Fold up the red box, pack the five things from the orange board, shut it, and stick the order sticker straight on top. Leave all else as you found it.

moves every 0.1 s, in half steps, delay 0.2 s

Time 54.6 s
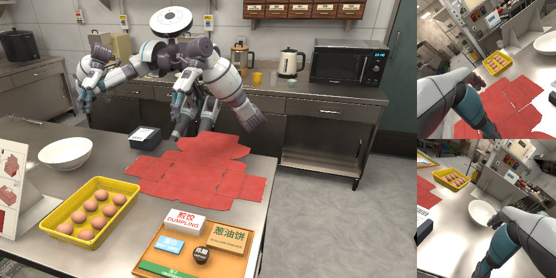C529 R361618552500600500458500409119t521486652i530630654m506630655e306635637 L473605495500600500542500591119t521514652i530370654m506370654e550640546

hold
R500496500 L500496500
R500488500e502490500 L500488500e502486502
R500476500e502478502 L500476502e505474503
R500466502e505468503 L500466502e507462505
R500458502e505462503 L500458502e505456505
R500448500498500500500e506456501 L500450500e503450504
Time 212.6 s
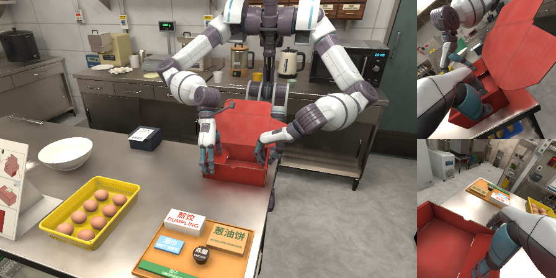C529 R503649469515599503469508405107t525494653i530622655m506622655e447593595 L556652473491600503595509470003t522454653i529431655m505431654e668609532

R496524506486492539500t496502501
R489520506489488535500t496502500 Li498518492
R484518508491484530500t496502500
R477512508496478525500t496501500
R472510510500476519500t493500500 Lt502473489i499520492m501508496
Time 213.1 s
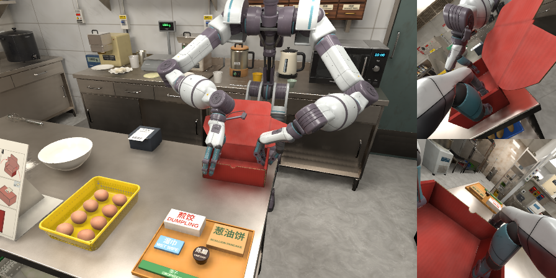C529 R501653470484598491475487404106t524495654i530622655m506622655e449594594 L556652473491600503595509470003t522454653i530431655m505430655e668609532

R475512506501482510500t489500500
Rt485499499
R482514502t483498499 Lt502476490i499523491m501511495
Rt481497498
R485512501t479497498
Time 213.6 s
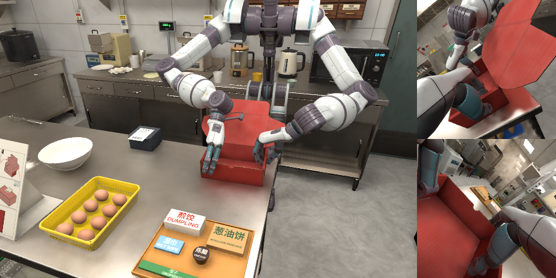C529 R499652471476597489487485402105t534496654i530622655m506622655e446592596 L555652473491600503595510470003t522452652i530429656m505429655e668609532

R499514498t477496498
R513516494t475496498e508502491
R516522492t474497497
R513526494t478497496
R502528499
R490528501
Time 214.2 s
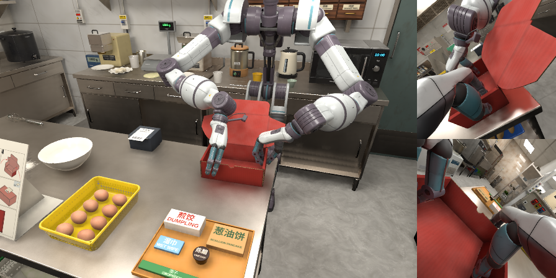C529 R502653470476596489487485402107t523495654i530622655m506622655e448593593 L555652473491600503595510470003t522452652i529429656m504429655e668609532

R479524505t491499498
R467520509t493500498
R459518510t493500498
R453518512t492500498
R451518512
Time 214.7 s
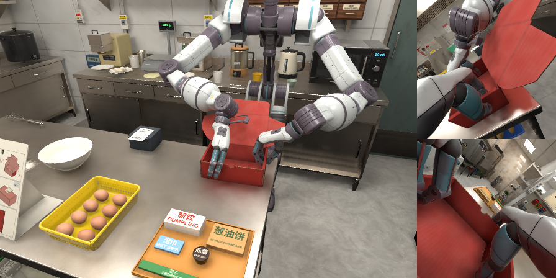C529 R504655469476596489487486402109t517493653i530623655m506622655e450594593 L555652473490599503595510470003t522452652i529429656m504429655e668609532

R453518512
R460518507t480499499i500498500 Lt503475489m502511495
hold
Rt477499499
Rt474500497
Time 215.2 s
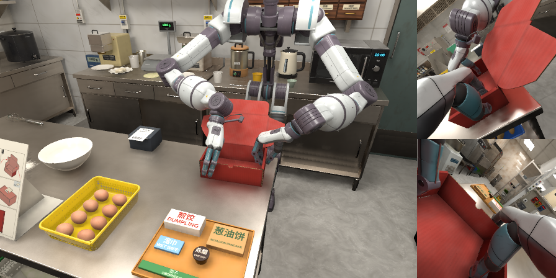C529 R499655471477597490486486402108t530494653i530623655m506622655e447593596 L554652474490599503595510469003t522452652i529428656m504428655e668610532

Rt473500497i500501500
Rt474500496
hold
Rt477501496
Rt477501496
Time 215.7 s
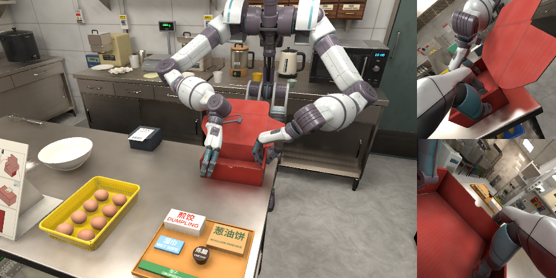C529 R497656471476597489486485402108t523493653i530622654m506622655e446594597 L554652473490599503595510470003t522452652i529428656m505428655e668610532

R483506506
R483502506t477501497
R481498506
R479498505502492506500t476502497e484482508
hold
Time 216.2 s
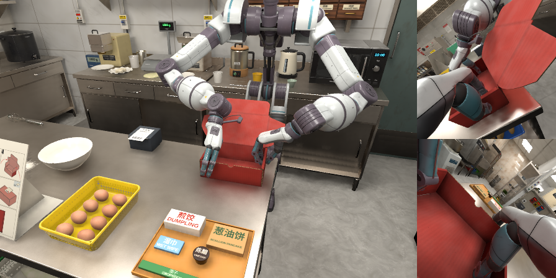C529 R498656472477596488486484402109t522493653i530623654m506622655e446594597 L554652473490599503595510469003t522452652i529428656m505428655e668609532

hold
Rt475501496i500499501
Rt475501495
R482504504497492503500i500498501
R484498508486490503500t489501499
R483494512475488502500t497506502i500495501m500498500
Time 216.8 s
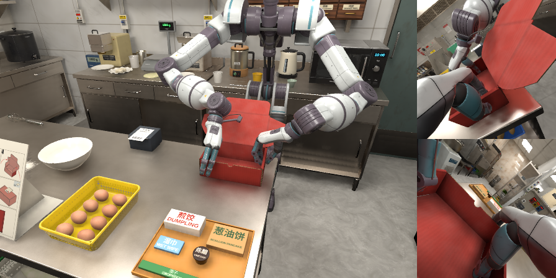C529 R497655472476596488486484402109t523493653i530624655m506622655e445593597 L554651473490599504595511469003t522451652i529428656m505427655e668610532

R484492516469488502500t499505502i500497501m500499500
R488492515467492503500
R492492515467496507500t493506501i500496501m500499500
R494492515468498511500t492508501i500494501m500498500
R494492515468500511500i500494501e499530540
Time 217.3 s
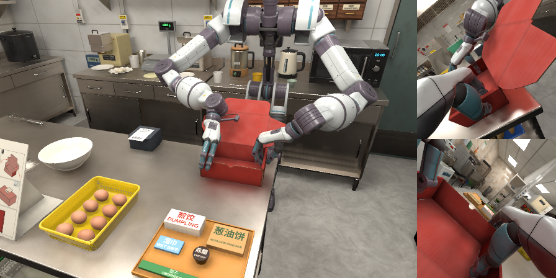C529 R496652473478593471487468406107t529494654i530623655m506621655e442597607 L554651473490599503595510470003t522451652i529428656m505428655e668609532

R494494513470502510500t492507501i500494501e503526533
R495498510478502510500t492507501m500498500
R494500508484502510500t492505500m500499500
R494504508488502508500t491500499i500500499
R494504508488504508500t491500499i500500499
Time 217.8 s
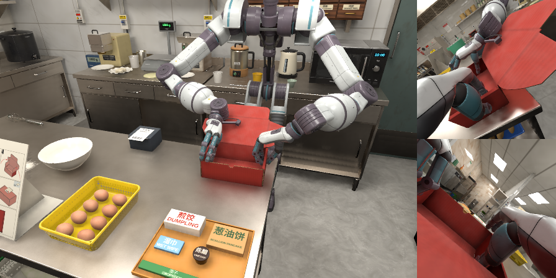C529 R496649476471580447488442419096t530501656i530617656m506619655e443605616 L555651473491600503595510470003t522452652i529428656m505428655e668609532

R492504509488504508500t491501500i500499500m500499500
R492504509486504509500t492505500i500497500m500498500
R492502509486504509500t492506500i500496501m500497500
R492504509488504508500t492506499
R494502508488504508500t492506499i500496500m500497500
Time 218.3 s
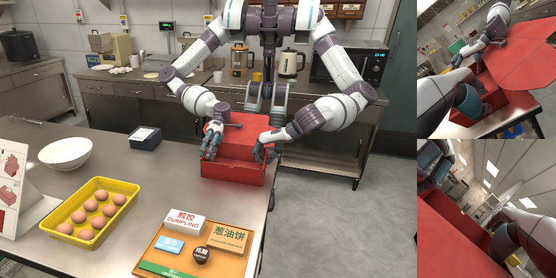C529 R496648478466573440487433426092t530504656i530615656m506618655e445610619 L555651473491599503595510470003t522452652i529428656m505428655e668609532

R494504506488504508500t492507500i500496500m500497500
Rt492509500i500495500m500496500
Rt492510499i500494499m500495499
Rt492510499m500496500
Rt492511499i500494499m500495500
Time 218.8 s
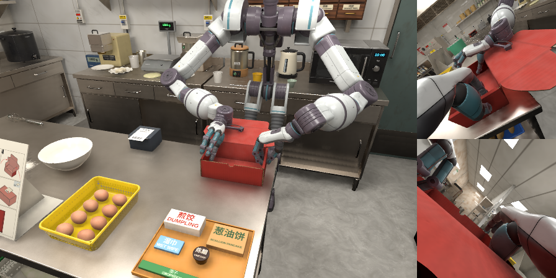C529 R497648480462566435487427433081t530509655i530609656m506613655e447613621 L555651473491600503595510470003t522452652i529428656m505428655e668609532

Rt493511498i500493499m500492500
R492504501500498506500t491494498i500504499m500498500
R492506501501494504500t490492498i500504499m500498500
R492508501503492503500t488489499i500505500
R490510501505492503500t488494499i500499500m500497500
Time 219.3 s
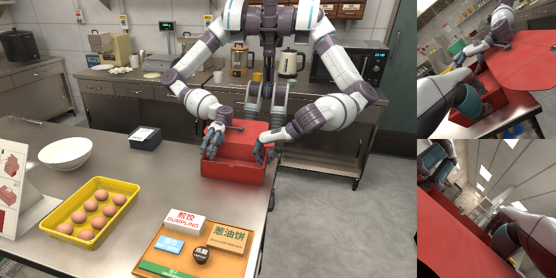C529 R497648480462566435487427433062t529519654i530599655m506605654e447613621 L555651473491600503595510470003t522452652i529428656m505428655e668609532

R489510504505492503500t487494499
R489510504505490503500t486494499
R486510503t485494499
Rt485493499
Rt484493498
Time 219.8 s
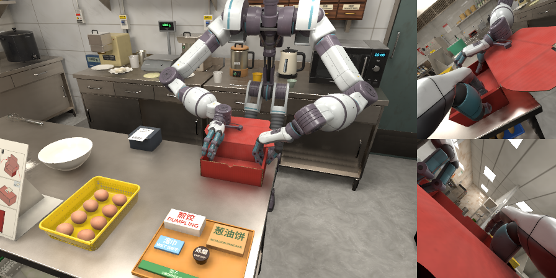C529 R498649480466569436490430429067t526515653i530603654m506603654e445611622 L555652473490599503595510469003t522452652i529428656m505428655e668609532

Rt484493498
R484508501499498504500t483492498
R482506504494506506500e501502504
R483506506490514508500t483492498
R482508504492514507500t482493498
R484510501498512507500
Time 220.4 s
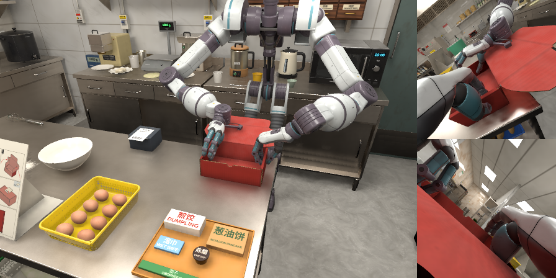C529 R498649480466569436489429430068t524514653i530603654m506603654e445611622 L554651473490599503595510469003t522451652i529428656m505427655e668609532

R482510498506508504500t482494498
R481512494512504504500
R482510496512500504500
Rt482494498
hold
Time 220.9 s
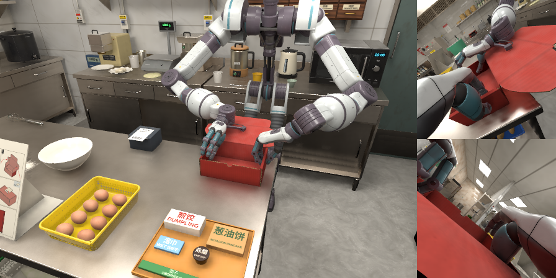C529 R497649480461570440482430431069t522513653i530603654m506603654e449614620 L554651473490599503595510469003t521451652i529428656m505427655e668609532

hold
R481512500504506505500
R482516502508512504500
R482522502510510505500t481493497
R484528503510504505500m499499500
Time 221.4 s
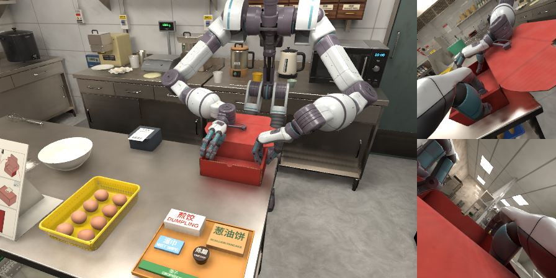C529 R497649480461572443479433429068t522514653i530603654m506603654e449614619 L554651473490599503595510469003t521451652i529428656m505427655e668609532

R483534506512500504500t482492497
R482538504513500502500m500495501e493494498
Rt482489497
Rt483488497m501490502
R479532501t490494499i500499500m501497502
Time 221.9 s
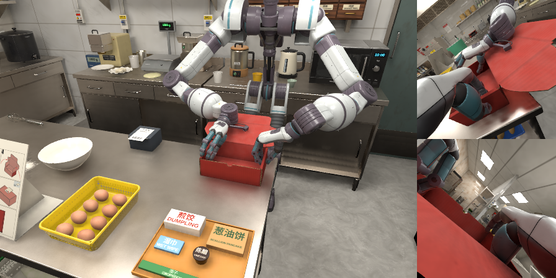C529 R498651481459574446478435428069t521516653i530603654m505610653e451615617 L554651474490599503595510469004t521451652i529428656m505427655e667609532

Rt498501500i500497500m501497501
Rt500504500i500496500
R478534499t500503500
R480538498 Lt505475489
R483538499
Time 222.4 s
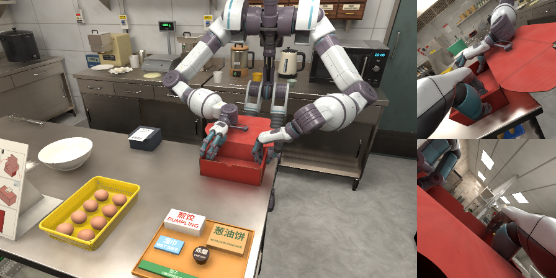C529 R497651481458574447478435427067t523519653i530600654m507615653e450615617 L554651474490599503595510469003t521451652i529428656m505427655e667610532

Rt498500500
hold
Rt498497500i500501500m500490501
Rt498496500
R490526495509506497500t497495500i500502500m500490501
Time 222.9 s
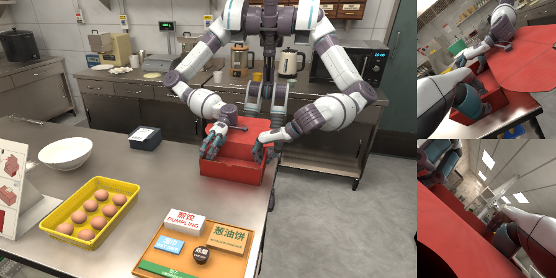C529 R497652482458574447479435427066t524522653i530599654m506618653e450615618 L554651474490599503595510469003t522451652i529428656m505427655e667610532

R500518494513514494500
R506508492511518494500t497497500m499489502
R509500490509520495500t499501500i500499500m499488502
R508492493498518501500t500503500i500498500
R505486496488514508500e523510482
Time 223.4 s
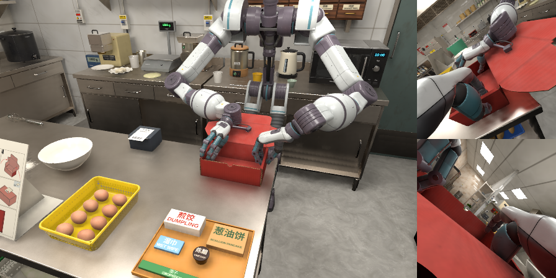C529 R499652481456576452472438427071t521518653i530601654m506618653e453617615 L555652473491600503595510470003t522452652i529429656m505427655e668610532

R502488499488510508500t500494500i500502500m500489500 L502504499499500498500t505474489i500521491
Rm500493500
R499502498
Rm500499500
hold
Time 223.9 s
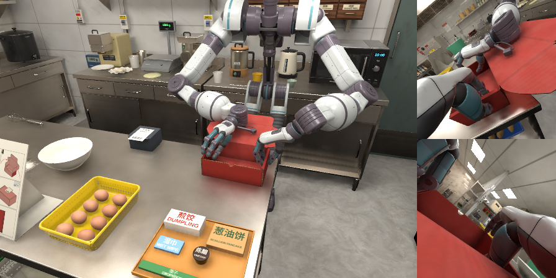C529 R500648480449571451468432434066t521516653i530601654m506603655e458619611 L555651473491600503595509469003t523453652i532430655m505429655e668609532

R500500500 L500500500
hold
hold
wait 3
R498502501 L501502502
R497502499501500502500
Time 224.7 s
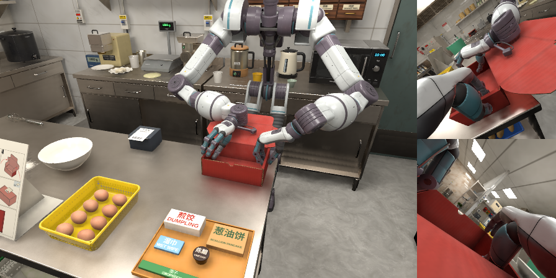C529 R500648480449571452468432434068t521514653i530602654m506602655e458619611 L555651473491600503595509470004t523453652i533431655m506429655e668609532

R496502499 L501504502
L501504502500498500500
hold
R500500500
hold
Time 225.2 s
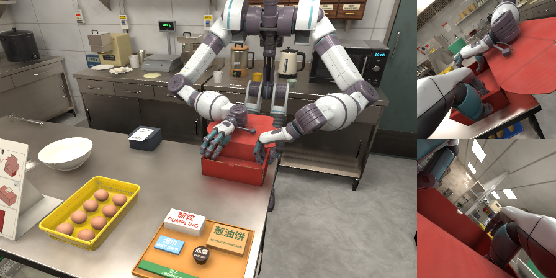C529 R499648480448571452468432434068t521514653i530602654m506602655e458619611 L555651473491600502595509470004t523453652i533431655m506429655e669609532

hold
R500498500511492494500
R500492500520484489500
R498486501524480483500
R497488505526480483500 Lt505472488
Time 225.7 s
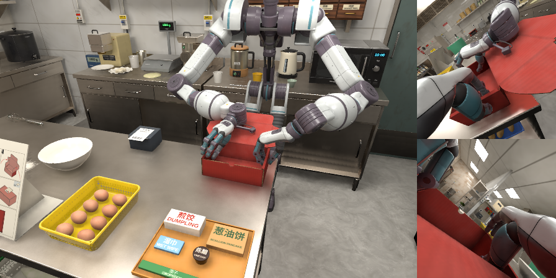C529 R499648480452574454469436430068t522513653i530602654m506602655e457619611 L556651473491600503595509470004t523453652i533431655m506429655e669609532

R494488508523478482500e453456512
R488488508521480482500
R477492499515486489500 L485502492
R464494487t496500500 L469502483
R450500477 L455504473
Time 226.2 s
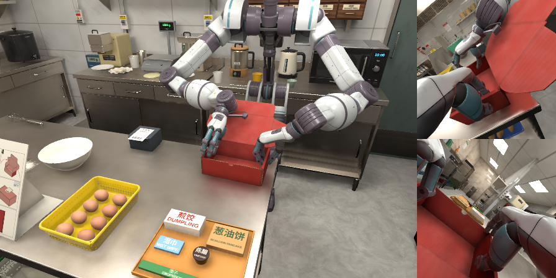C529 R499645482470588463475455414068t525513653i530602654m506602655e447609614 L555651473491600503595509470004t523453652i533431655m506428655e669609532

R442502471t494500500 L447504469
R434502467t493500500e482476502 L440504466
R430502467t493500500e482474502 L435504463
R426500464t492500500e484474501 L432504462
R424502462e485478501 L432504462
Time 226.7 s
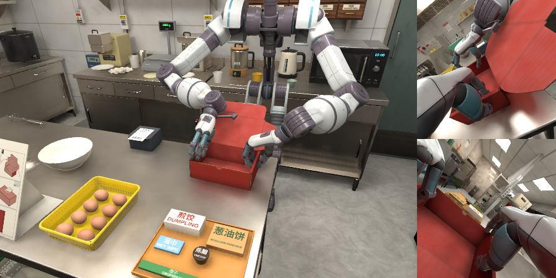C529 R486645475471589463476456413069t524513653i530602654m506603655e443604614 L542651466491600503595510470004t523453652i533431655m506428655e656609527

R424500462t492500500e486478496 L432504462
R425500464 L434504461
R430500467500498500500 L439504464
R435500469t492500499 L444504466
R442500473 L452504470
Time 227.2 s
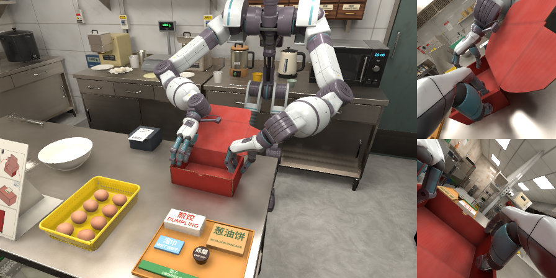C529 R470645467472589464475457413068t523514654i530602654m506603655e440599613 L526651458491600503595510470004t523453652i533430655m506428655e635604522

R452500478 L462504475t506471488i496520491
R471500489 L480504484
R484500497t492500499
Li499519492
hold
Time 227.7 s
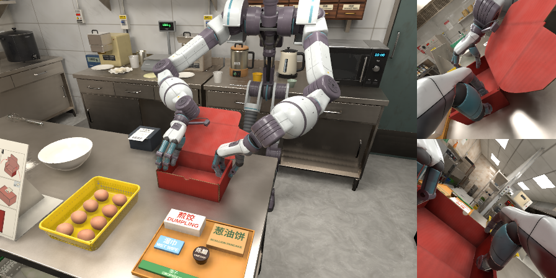C529 R458645460473589463475457413068t522514654i530602654m506603654e440597612 L514651452491600503595509470004t522453652i529430655m505428655e619598519

R496500501503502501500t492499498m501500500 Lt505479491i500515494m501509496
R501496504506514500500e506496485 Lt502493498i500505499m500503499
R508488506509524497500 Lt500501500i499500500m500501500
R507480502520518489500 Li499500500m500500499
R500480500530506482500 Lt500501500i500500499m500500499
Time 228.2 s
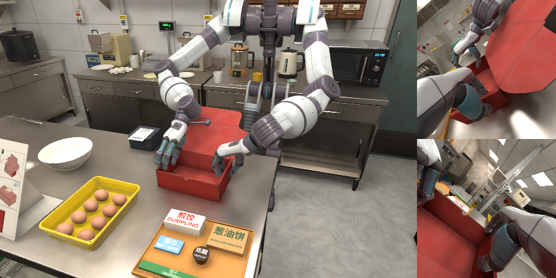C529 R458644461471590467469458414069t519513652i530602654m506603654e440597611 L514651452491600503595509470005t522453652i529429656m505427655e619598519

R492476496532498476500t499500500m499500500 Li500499500m500499500
R493478498532494476500t500500501 Lt501503500i500498500m500498500
R491480499528488478500 Lt500508500i500492499m500495500
R490484501523480480500t500500501 L502494499t500510500i501488499m501492499
R486488503515470482500t503501500e483466499 L500458500i501492499
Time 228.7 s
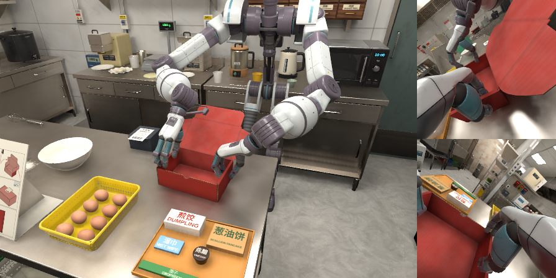C529 R459640462484598487462482409069t517513652i530602654m506603654e441591603 L514652452491600503595509470010t522455652i529426656m505424655e620598519

R484490503509468484500t504501500 L499422496499500498500t500504501i501498500m500498500
R486494503504478488500 L505420484497506491500m500502500
R494500502t502500500 L512452473495512485500i500502500
R500504500 L509480478497510486500
Li500501500
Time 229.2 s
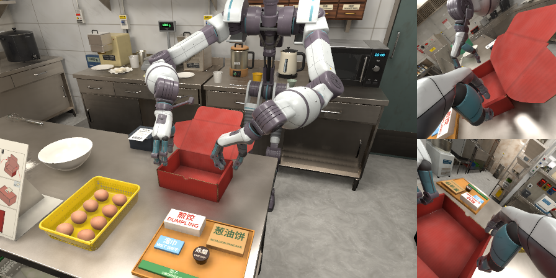C529 R457637463500600499481499402068t520514653i530602654m506603654e438583602 L516639450495600501595505468026t521465653i530418655m506419655e620593517

L502500499499502498500
hold
L500498500
hold
hold
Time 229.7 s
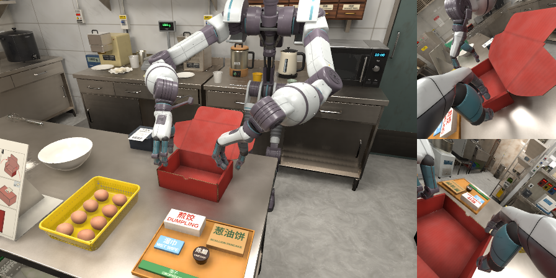C529 R457637463500600499481499402068t521513653i530602654m506603654e437584602 L517637447500600500593500464025t521465653i530419655m506419654e617588515

L501500502
R500502500 L501498502
L501498502
hold
hold
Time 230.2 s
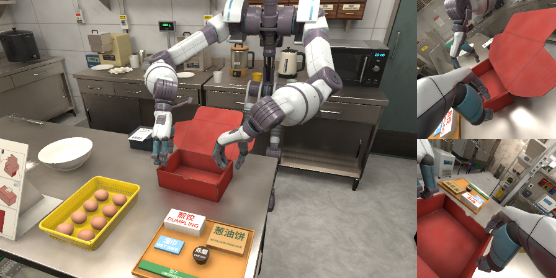C529 R457638463500600499481499402068t521513653i530602654m506603654e437584602 L517637447500600500593500464025t521465653i530419655m506419654e617588515

hold
R505510509501504502500 L499514496502504499500
R510520518501510502500 L498528494502510499500
R509526514 L499532496
R502524506 L499528496
R500528500 L501532497
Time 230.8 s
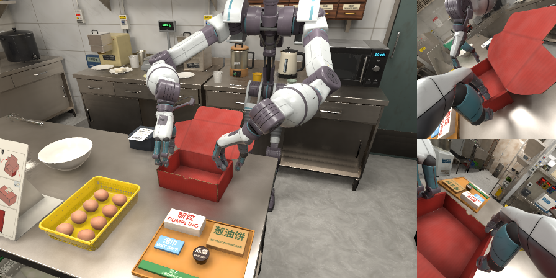C529 R458640464499600499478499402068t521513653i530602654m506603654e437585603 L517640447500600501592500461025t521465653i530419655m506419654e614587515

R499534498 L503540497m500496502
R499536496 L503540497
R497536499t501498501 Li500497501m499494504
R496536499500500500500 L504538494m499492505
Rm501499501 L504538492500500494500
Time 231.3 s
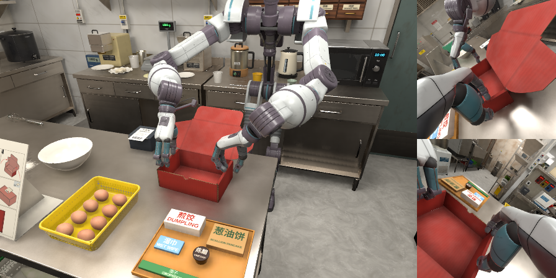C529 R459640465499600499477499403067t521514653i530602654m505603654e438586603 L516641447498600500592502460022t521465653i530422654m506424651e612587515

R497532497t502495501i500502500m501500501 L504534492t500502500i500493502m500488507
R497514497t502492501i500504500m501502501 L504516492t500503500i500491502m500485507
R495490497t502493501i500502500m501500501 L504492492t500501500e512488492
R493452498t502492501m501501501 L504452488t500504500i500491501m500481507e516472484
R491412499t500498500e480458505 L506412485499496498500t500506499i500494499m499477505e515458482
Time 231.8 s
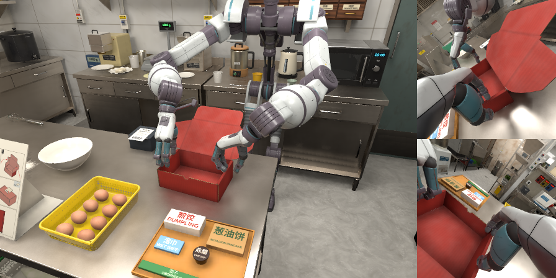C529 R459640466499600500477500403068t521515653i530604654m506604654e438586603 L516641447498600500592502460026t521466653i530418655m506423652e613588515

R492388507497500499500t499502499m499500500e480448503 L518390483499484498500t500510500i500494499m500488500e528462484
R494392519498500494500t499503499e480454509 L530402482500472500500t500511500i500493499m500497497e546474486
R498408530498500488500e476468523 L537434479502464499500t500512501i500491500m500499497
R500412538496502482500e470472537 L535450473502460499500t500512500i500490500m500496498
R500418551496502476500t500501500 L535458471500460500500t500512500i500489500m500492499
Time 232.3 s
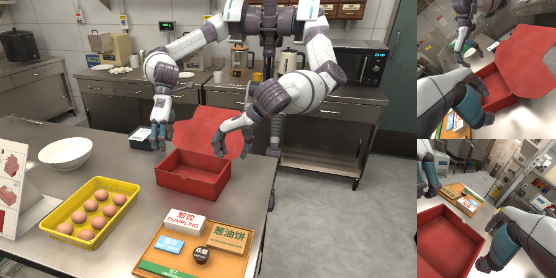C529 R457621467500600498476498403073t522511653i530605654m506604655e433577604 L520621444500600500595500470052t521476653i530407655m506400657e620581511

R503426564495502472500 L534464476500460500500t500512500i500489500m500490500
R506430574494502468500 L535462480500460500500t500511500i500489500m500489500
R509432577492502465500 L535462480500460500500t500511500i500489500m500489500
R510436579493502462500 L535464478501460502500i500493500
R509438577493502462500 L534466476501460502500
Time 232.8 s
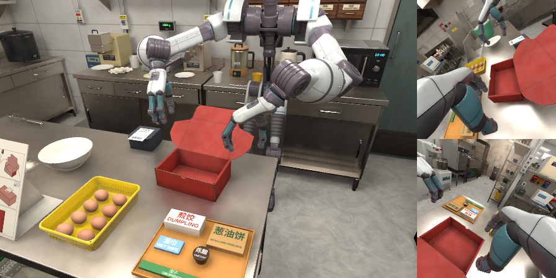C529 R458599480520598493475498403072t522512653i530605654m505604655e425572619 L529609437501600500600499505083t521494654i530390655m506390655e634580510

R509440577494504464500e474476591 L534464476500460500500
R510440579494504464500 L534464476499462498500
R508438580493502462500 L535464478500462500500
R508438580493502462500 L535462478498460501500
R510440579492502463500 L535462478498460501500
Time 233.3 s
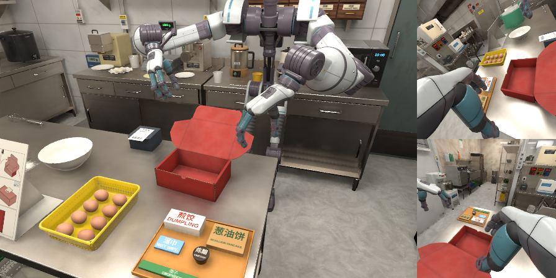C529 R462584498545588486472499404072t522512653i530605654m505604655e418567642 L537600432500600501593500536098t521501654i530383655m506383655e644578510

R512438578492502463500 L534462476499462498500
R509440577493502462500 L536464475499462498500
R510442573494502464500 L532462476500460500500e515476495
R505464547496502476500 L533464478500460500500
R502486518 L534462476499460498500
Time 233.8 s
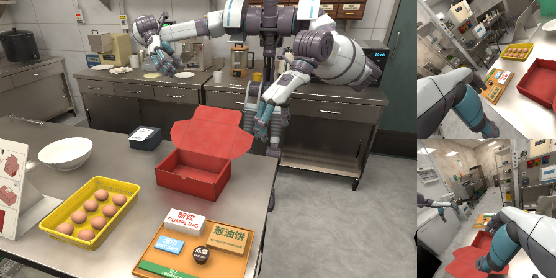C529 R466565520571567478469501405072t522512653i530605654m505604655e416558667 L547589425500600500573500569098t521501654i530383655m506383655e649575509

L535464473499460498500
L533466472499462498500
L533464474499462498500
L531462479499464498500
L520474489500476500500
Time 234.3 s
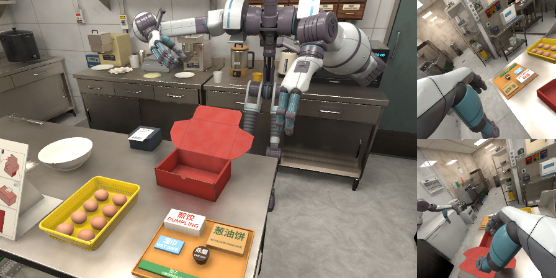C529 R467560526577559476469503405072t522512653i530605654m505604655e416552675 L555580419499600500544500590098t521501654i530383655m506383655e651569508

hold
L500504500499498498500
L499504498
hold
hold
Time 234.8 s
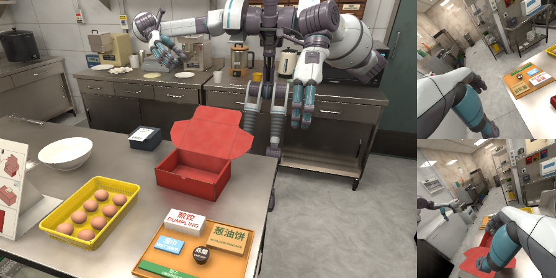C529 R467560526577559476469503405072t522512653i530605654m505604655e416552675 L560574416499600500527500596098t521501654i530383655m506383655e651566507

hold
R501498502 L503500501
hold
hold
hold
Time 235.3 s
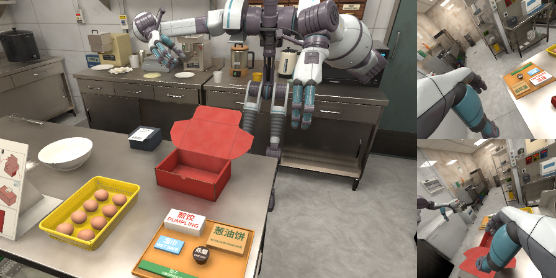C529 R467560526578559476469503405072t522512653i530605654m505604655e416552675 L560574416500600500527500596098t521501654i530383655m506383655e651566507

B501500500
B507497498
B519491495
B533484491
B545479488
